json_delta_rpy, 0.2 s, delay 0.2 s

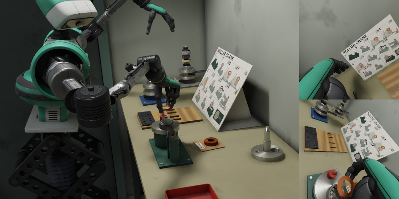R 404 -144 171, 1 1 -100, 68 73 2, 48, tips 15 10 124, 23 72 125, 6 73 125, -10 42 58, -22 41 52. L 479 294 385, 0 -1 -100, -100 1 0, 96, tips 15 12 123, 21 -106 124, 4 -106 125, -13 -107 122, -28 -104 102. Base. Camera 169 -1478 660, 12 94 -32, 98 -16 -8

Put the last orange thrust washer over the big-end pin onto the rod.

{"right": {"position": {"x": -0.1, "y": -0.5, "z": -4.5}, "rotation": {"roll": 0.2, "pitch": -0.2, "yaw": 0.4}, "grip": 0.34}}
